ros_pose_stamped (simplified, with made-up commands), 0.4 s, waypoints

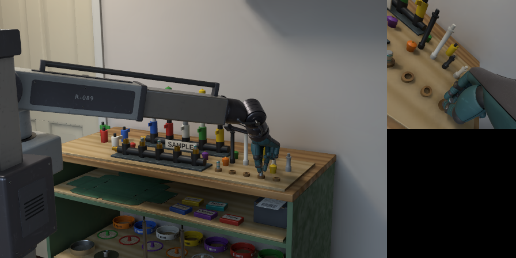R 611 -528 884, 0 0 -100, 99 -17 0, 3, tips 15 39 121, 24 55 121, 6 59 123, -8 29 71, -16 30 62. Base. Camera -946 -863 1384, 92 33 -23, 34 -94 -1
pose: {position: {x: 0.6110, y: -0.5276, z: 0.8837}, orientation: {x: -0.765, y: -0.644, z: -0.002, w: 0.001}}
gripper: {position: 0.0034}
thumb: {thumb_x: 0.0153, thumb_y: 0.0389, thumb_z: 0.1213}
index: {index_x: 0.0237, index_y: 0.0555, index_z: 0.1213}
middle: {middle_x: 0.0056, middle_y: 0.0591, middle_z: 0.1228}
ring: {ring_x: -0.0079, ring_y: 0.0292, ring_z: 0.0710}
little: {little_x: -0.0164, little_y: 0.0300, little_z: 0.0620}
base: {forward: 0.0000, left: 0.0000, turn_left: 0.000}

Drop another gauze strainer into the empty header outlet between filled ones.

pose: {position: {x: 0.6112, y: -0.5277, z: 0.8866}, orientation: {x: -0.765, y: -0.644, z: 0.000, w: -0.003}}
gripper: {position: 0.0000}
thumb: {thumb_x: 0.0161, thumb_y: 0.0478, thumb_z: 0.1175}
index: {index_x: 0.0228, index_y: 0.0521, index_z: 0.1207}
middle: {middle_x: 0.0062, middle_y: 0.0523, middle_z: 0.1197}
ring: {ring_x: -0.0078, ring_y: 0.0276, ring_z: 0.0648}
little: {little_x: -0.0161, little_y: 0.0305, little_z: 0.0587}
